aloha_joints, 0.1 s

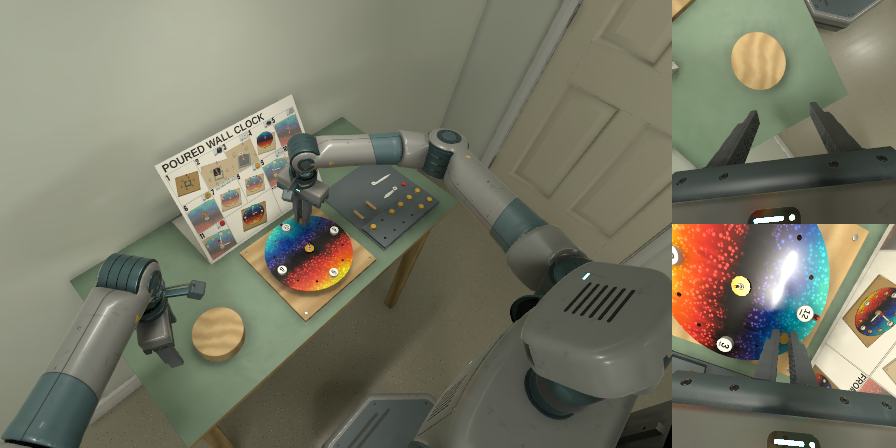R joints 80 30 -82 85 -99 92 -48, 680 -166 44, 0 0 -100, 98 22 0, 14. L joints 106 50 -102 106 -81 87 -60, 586 286 155, 0 0 -100, -90 44 0, 80. Torso joints 651. Base. Camera 198 318 980, 35 -47 -81, -73 -68 8
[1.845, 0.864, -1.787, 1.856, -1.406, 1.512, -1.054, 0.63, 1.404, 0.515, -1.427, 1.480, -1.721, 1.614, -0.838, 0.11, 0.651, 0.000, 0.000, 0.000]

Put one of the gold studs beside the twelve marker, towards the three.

[1.845, 0.864, -1.787, 1.855, -1.406, 1.512, -1.055, 0.63, 1.400, 0.515, -1.429, 1.478, -1.724, 1.610, -0.840, 0.05, 0.651, 0.000, 0.000, 0.000]
